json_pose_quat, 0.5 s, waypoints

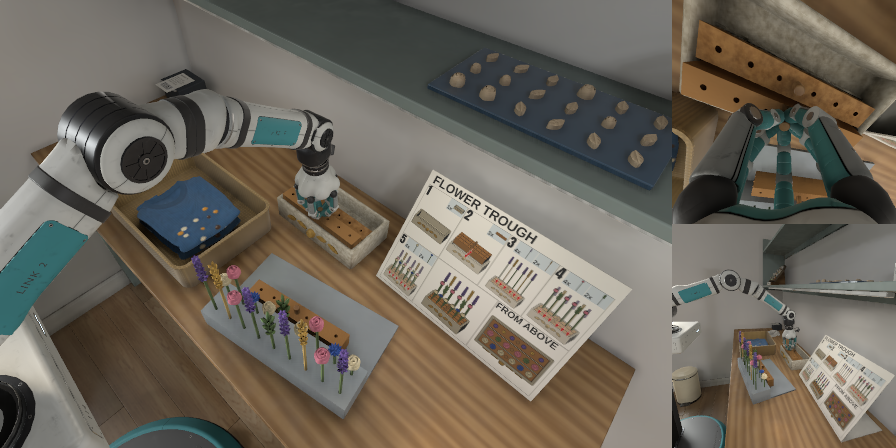R 757 110 101, 8 1 -100, -44 -90 -4, 9, tips 0 -12 145, 12 -4 147, 7 10 146, -7 10 146, -11 -3 147. Base. Camera 294 -403 847, 47 46 -76, 72 -70 2
{"arm": {"position": [0.757, 0.110, 0.101], "rotation": [0.013, -0.973, 0.228, -0.038], "gripper": 0.009, "thumb": [0.000, -0.012, 0.145], "index": [0.012, -0.004, 0.147], "middle": [0.007, 0.010, 0.146], "ring": [-0.007, 0.010, 0.146], "little": [-0.011, -0.003, 0.147]}, "base": [0.000, 0.000, 0.000]}

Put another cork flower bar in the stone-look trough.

{"arm": {"position": [0.757, 0.109, 0.089], "gripper": 0.000, "thumb": [0.000, -0.001, 0.139], "index": [-0.008, 0.003, 0.135], "middle": [-0.003, -0.005, 0.135], "ring": [0.003, -0.004, 0.135], "little": [0.008, 0.003, 0.135]}}
